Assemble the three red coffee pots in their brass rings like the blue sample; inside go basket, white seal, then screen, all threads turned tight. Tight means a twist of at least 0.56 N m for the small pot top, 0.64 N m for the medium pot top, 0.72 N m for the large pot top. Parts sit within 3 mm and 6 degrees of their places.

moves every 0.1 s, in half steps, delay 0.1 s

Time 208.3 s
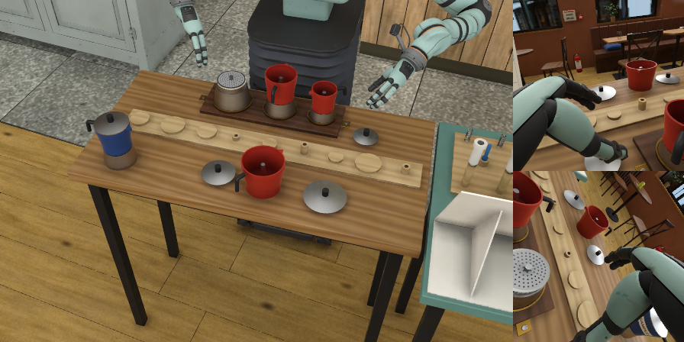C546 R450701548501600501536500407081t512477596i518601596m504602598e393660626 L566715520437578499522519596065t513497605i518419606m503420606e647704596

R419508517500478500500 L517470470494518471500
R441518513500482500500 L516470468494518471500
R474520511499498490500 L516470468493518469500t500502500
R504518513498514478500 L517470470493520469500
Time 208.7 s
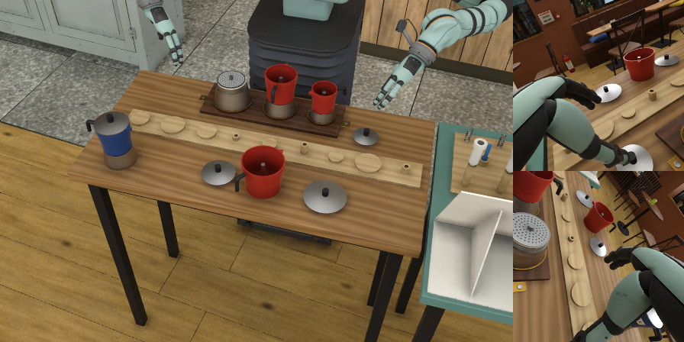C546 R438705551507600500544497410081t512477596i518601596m504602598e394653637 L570709512460592503542515590070t513502605i518420605m503419606e652688581

R516516514497522474500 L517472472493520469500
R519514515498524471500 L517472470493518469500e496450451
R519514515498522471500 L517474470494518471500
R519516515496522472500 L516478468494518471500
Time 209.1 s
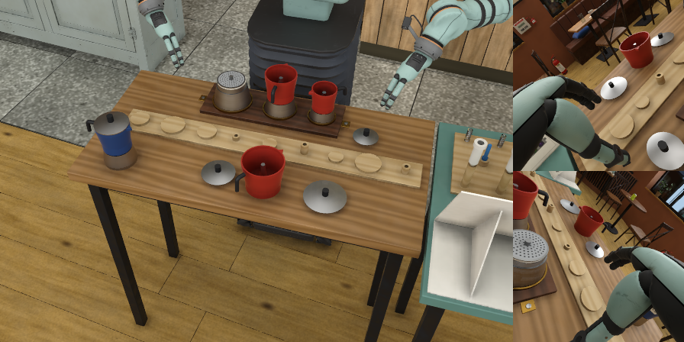C546 R442709554528596495526488404081t512478596i518601596m504602598e395650642 L575704505483598503557507582070t513502605i518420605m503419606e652676571

R518518513498522471500 L516488468493518469500
R519518515498522471500 L511496472494516471500
R519516515496524472500 L480502474495500483500
R519516515498522471500 L449504475498480494500
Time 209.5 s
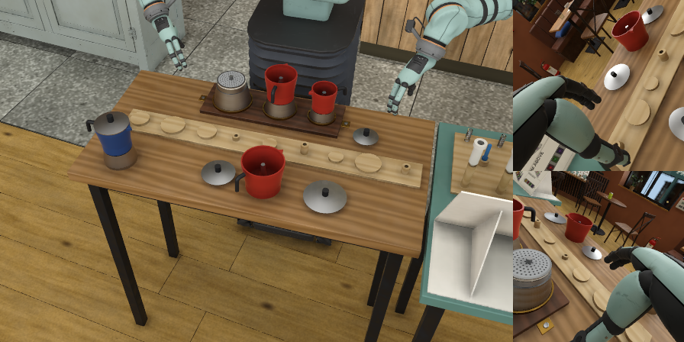C546 R447713556546588487505482402081t512477596i518601596m504602598e395648645 L574704498500600501561499579070t513502605i518420605m503419606e648672561

R521518515498522470500 L428504473500470500500
R521518515498522470500 L415506470498466501500e428540423
R517518516498522471500 L410506469498464501500e416540422
R517518516497524474500 L410506467499464502500e409530428
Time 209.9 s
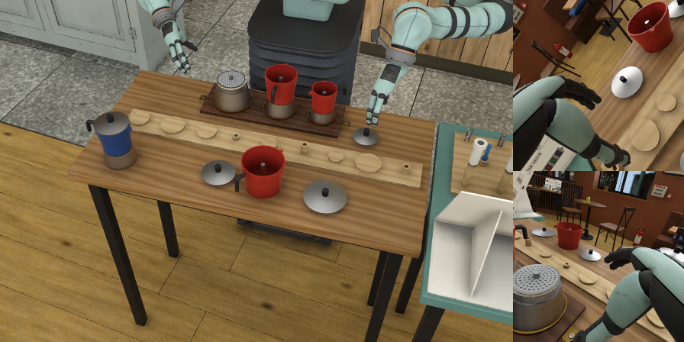C546 R451716559560577478487482402081t512477596i518601596m504602598e396665653 L558706492501600501542499591070t513502605i518420605m504419606e633678545

R519516515496524472500 L410506467499464502500e402522434
R520518513498522471500 L412506469498464501500e396518442
R522520510498522471500 L412506469498464501500
R524520510498522471500 L412508469498464501500
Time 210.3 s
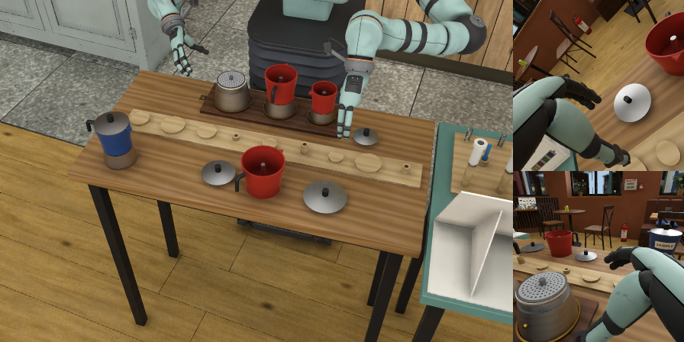C546 R456721561571560463464486408081t512477596i518601596m504602598e405689666 L536708483501600501513499599070t513502605i518420605m504419606e611681532

R523520508498522471500 L412508469496464501500
R523520506496522472500 L412508469497464503500
R523520502496522472500 L412510469499464502500
R524522497499522473500 L412512469499464502500
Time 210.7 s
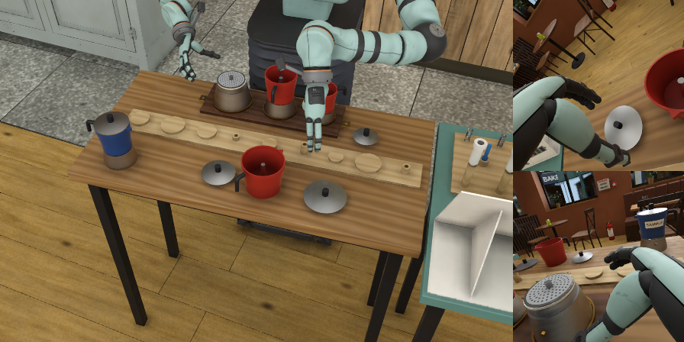C546 R461726561575543450447494416081t512477596i518601596m504602598e422707674 L517711475501600501485499599070t513502605i518420605m504419606e585681526

R528526488500520477500 L415514470499464502500
R536530479499514482500 L421518470498466501500
R545530468499508490500 L438528478496472501500
R550528463 L459536487497478503500
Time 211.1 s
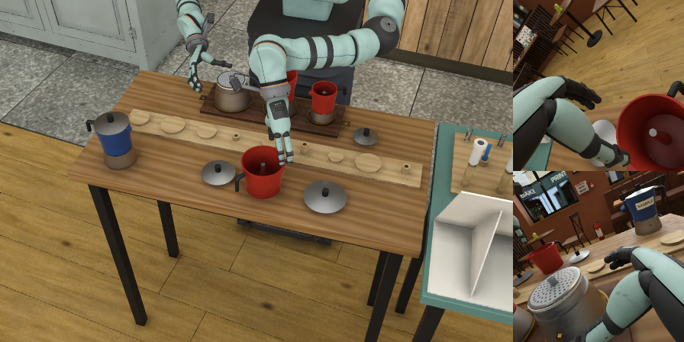C546 R469732555574534442439501421081t512477596i518601596m504602598e439721673 L501716469501600501463500593070t513502605i518420605m504419606e559677528

R547522468 L480524495499488502500
R539514476 L496508501
R521506488
R508500498
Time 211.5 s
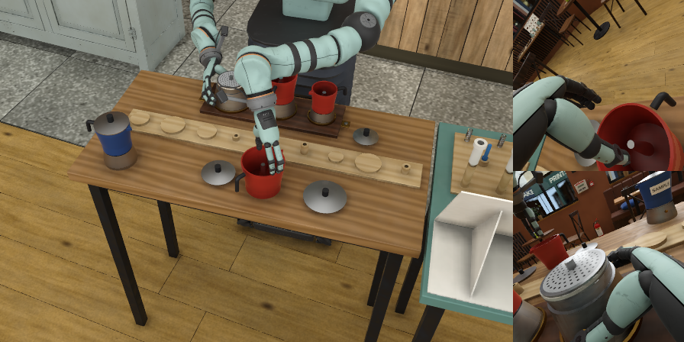C546 R475736550574534442439500421081t512477596i518601596m504602598e448727667 L500718469500600500460500591070t513502605i518420605m504419606e554676530

L501498504
Rt500502501i500499501m500498502
Rt500509505i500494504m500492505
Rt500512507i500490507m500488507
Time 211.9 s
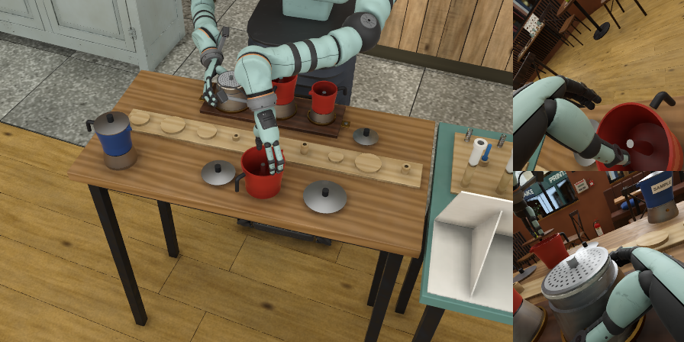C546 R475736550574534442439500421081t512482599i518598599m504597601e448727667 L499718469500600500460500591070t513502605i518420605m504419606e554676530

Ri500489507m500488506
Rt501502501i500488505m500488503
Rt501502500i499496501m500498500
Rt501521505i499491502m500497500
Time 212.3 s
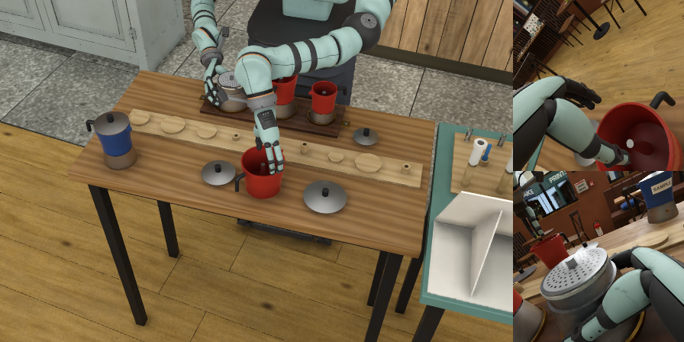C546 R475736550574534442439500421081t513485601i518589604m504590605e448727667 L499718469500600500460500591070t513502605i518420605m504419606e554676530

R502496501t500533506i499487503m500493501
Rt500536504i499484503m500490501
Rt501533503m500488501
Rt501532503i500483503
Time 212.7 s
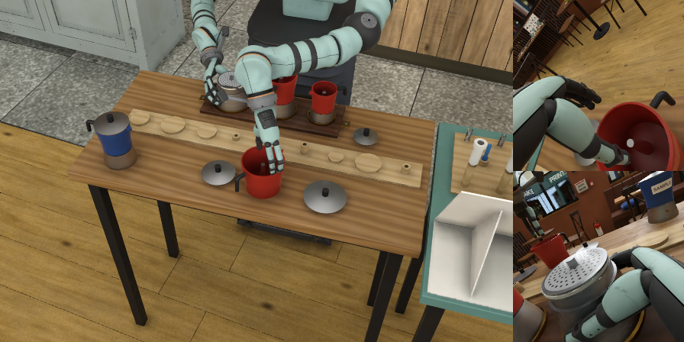C546 R475735550574534443439501421081t512490603i517589604m504592604e448727667 L499718469500600500460500591070t513502605i518420605m504419606e554676530

hold
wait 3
L504498499
hold
hold
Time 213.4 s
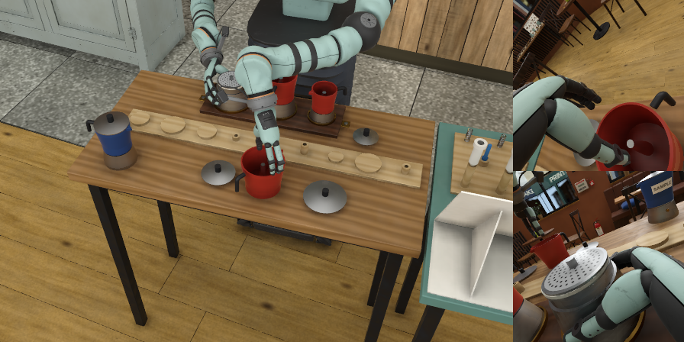C546 R475735550575534443439501421081t512490603i518589604m504591604e448727667 L500718469500600500460500591070t513502605i518420605m504419606e554676530

hold
L503522503
L503544503
L502546501498500501500
L501538502
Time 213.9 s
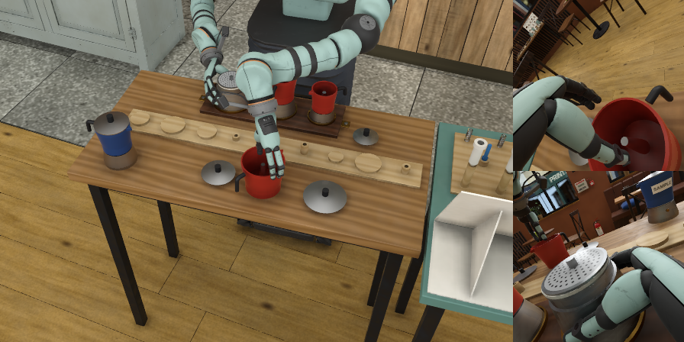C546 R475735550575534443439501421081t512490603i518589604m504591604e448727667 L500726469500600500459500591070t513502605i518420605m504419606e554680531

L501520502
Rt500532503
hold
Lt500498500i500503500m500502500
L502498501t500492500i500508500m500508500
Lt500489500i500512500m500512500
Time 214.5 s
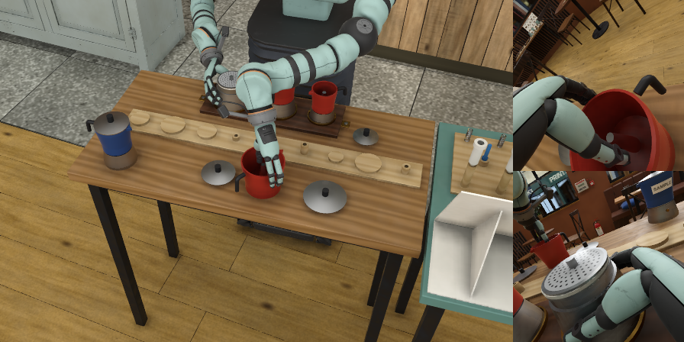C546 R475735550574534443439501421081t512490603i518589604m504591604e448727667 L500729469500600500460500591064t513499605i518423605m504422606e553681532

Lt500489500i500512500m500512500
Lt500490500i500505500m500507500
Lt500499500i500501500m500500499
Lt500492500i500505500m500501499
Lt500486499i500509499m500504499
L502492501t501484498i500511499m500506499
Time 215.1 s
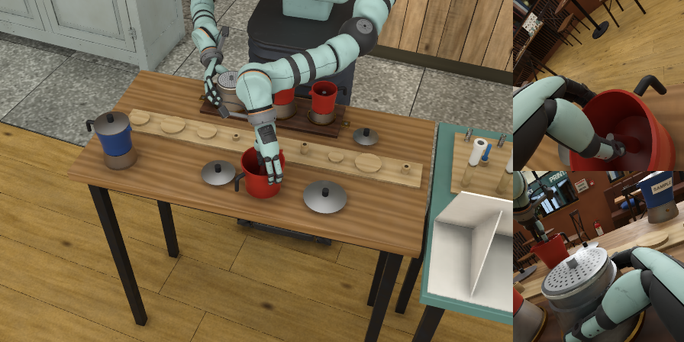C546 R475735550574534443439501421081t512490603i518589604m504591604e448727667 L499729469500600500460500591050t513492605i518430605m503430605e553681532

L503472503500504500500t501483498i500511499m500506499
L500450508500508500500i499511499m500506499
Rt499532503m500487501 L494438529500514500500
R502498499 L486432552500522500500e533492484
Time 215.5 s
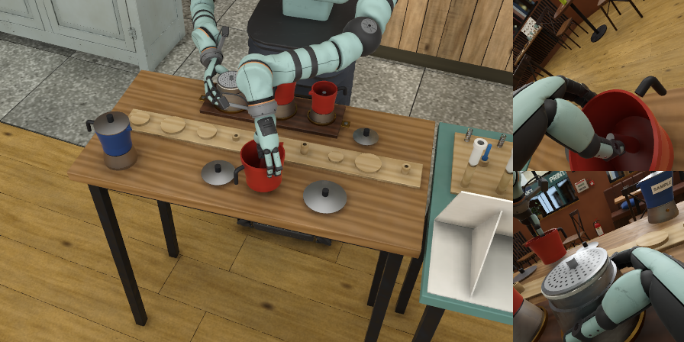C546 R475735550575534443439501421081t512490603i518589604m504591604e448727667 L499721472500600499465501594049t513492605i518431605m503430605e557680530

L478440575500528500500
L473452589502530499500
L469464596502530499500
L468470599502530499500
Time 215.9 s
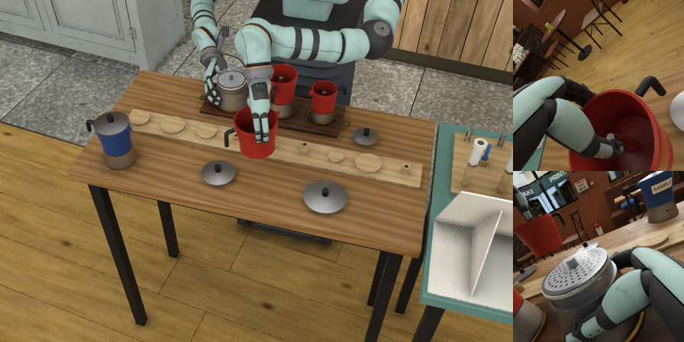C546 R475735550575534443439501421081t512490603i518589604m504591604e448727667 L493710490500600498487502599049t513492605i517431605m503430605e562681529

L468474601502530499500
L468476601504530499500
L468476601504528499500
L468474601502528499500
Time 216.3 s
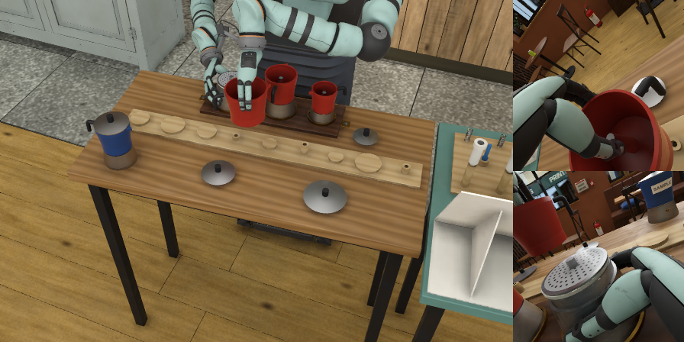C546 R475735550575534443439501421081t512490603i518589604m504591604e448727667 L485705511500600499509501600049t513492605i517431605m503430605e560683530

L466474601502530499500
L468476599502530499500e471468502
L469480596502528499500e471458500
Rt499531503i500484503 L472486591502528499500e470458502
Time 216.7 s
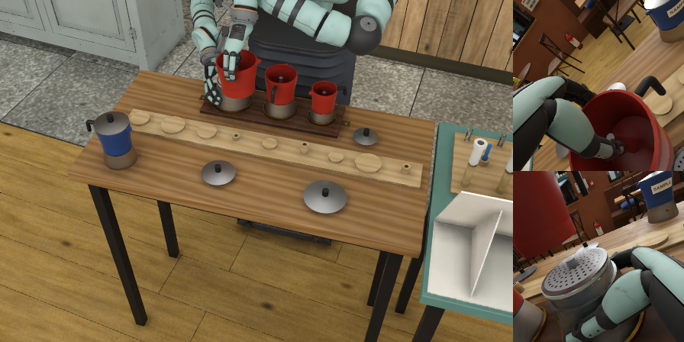C546 R475735550575534443439501421081t512490603i518589604m504591604e448727667 L477701535500600499533501594049t513492605i517431605m503430605e553676531

L478500575504524499500e477464500
L484512554504518501500e485472500
L492510529502510501500e492484500
L499502511
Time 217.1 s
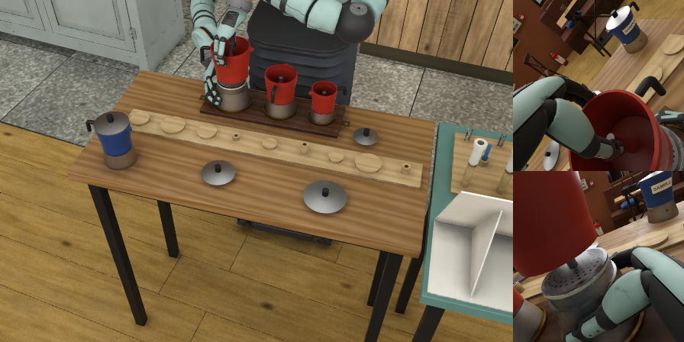C546 R475735550574534443439501421081t512490603i518589604m504591604e448728667 L474703545500600499544501590049t513492605i517431605m503430605e550670531

hold
hold
L502498499505500503500t499484498
L502504499508500506500
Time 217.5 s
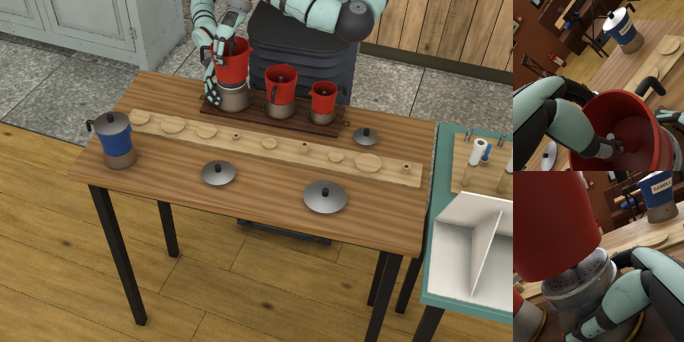C546 R475735550574534443439501421081t512490603i518589604m504591604e448728667 L474703545499600501544499590049t513492605i517431605m503430605e550671531

L502516499507500504500
L504526501
Ri500485503m500486502 L502528501
L502522501
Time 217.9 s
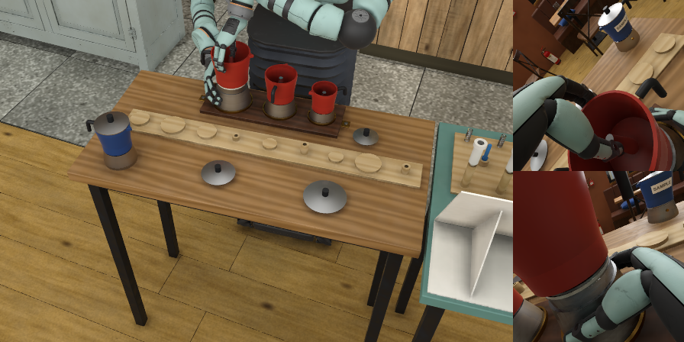C546 R475735550574534443439501421081t512490603i518589604m504591604e448728667 L474709545497600504544497590049t511492605i517431605m503430605e552676531

L502512501t502483498i500511499
hold
hold
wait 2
L501496502500516500500
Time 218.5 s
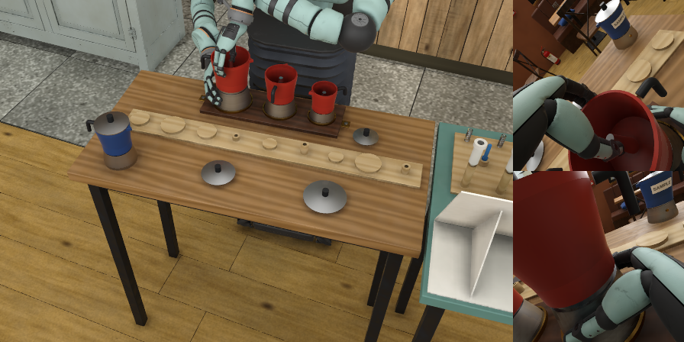C546 R475735550574534443439501421081t512490603i518589604m504591604e448728667 L474711545497600504544498590049t512492605i518431605m503430605e552678531

L497496505500530500500
L497496505500536500500
L497496505500538500500
L496496507501538502500
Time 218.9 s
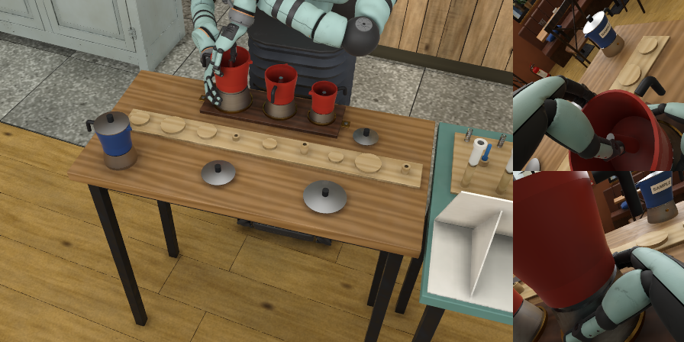C546 R475735550574534442439501421081t512490603i518589604m504591604e448728667 L473711545498600504562498578049t513492605i517431605m503431605e556682531

L496496507501536502500
L498496507502536499500
L498496507502538499500
L498496507500538500500
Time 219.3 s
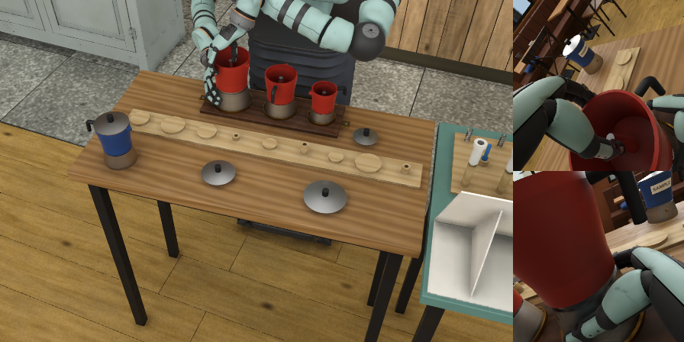C546 R475735550574534442438501421081t512490603i518589604m504591604e448728667 L472711546499600505582498558049t513492605i517431605m503431605e559684531

L500496508500536500500
L498496509500536500500
L498496509500538500500
L500496508502538499500
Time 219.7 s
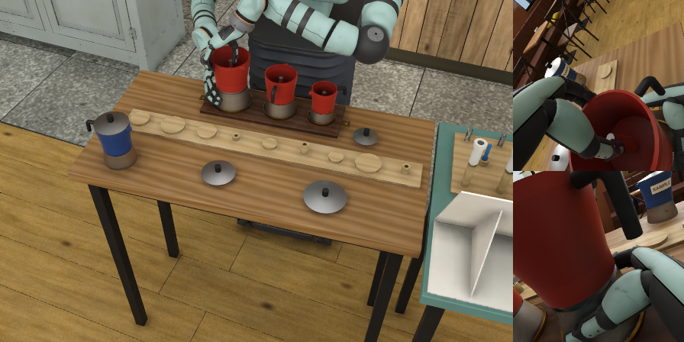C546 R475735550574534442438501421081t512490603i518589604m504591604e448728667 L471711548501600504595498532049t513492605i517431605m503431605e561686531

L500496508502536499500
L503496510500536500500
L503496510500538500500
L502496508500538500500e497510505
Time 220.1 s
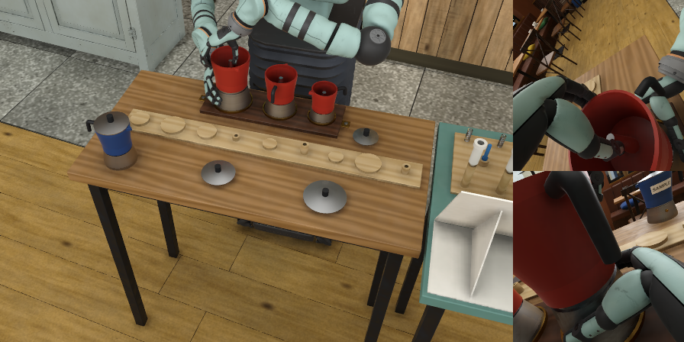C546 R475735550574534442438501421081t512490603i518589604m504591604e448728667 L471711550502600504600498504049t513492605i517431605m503431605e562687531

L503496510500538500500
L503496510500536500500
L505496509500536500500
L505496509500538500500
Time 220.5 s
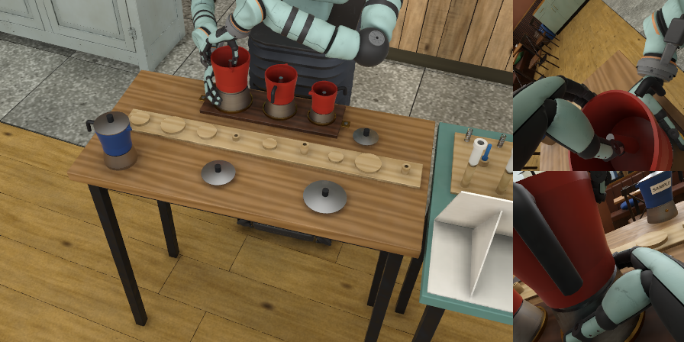C546 R475735550574534442438501421081t512490603i518589604m504591604e448728667 L471711551503600503596498473049t513492605i517431605m503431605e560688532

L505496509500538500500
L505496509502536499500
L507496509500536500500
L506496507500536500500
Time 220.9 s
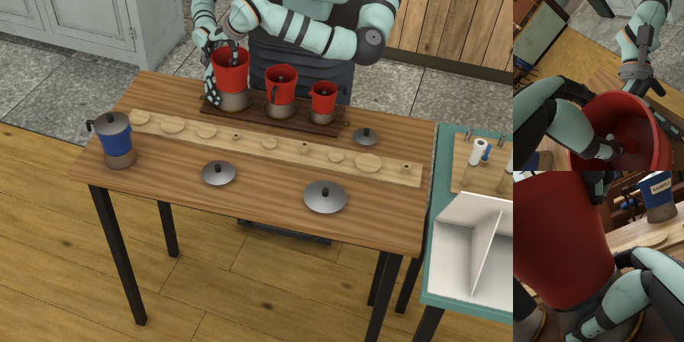C546 R475735550574534442438501421081t512490603i518589604m504591604e448728667 L471711553504600503586498450049t512492605i517431605m503431605e558687532

L506496507500538500500
L507496509500538500500
L509496508499536498500
L508496506499536498500
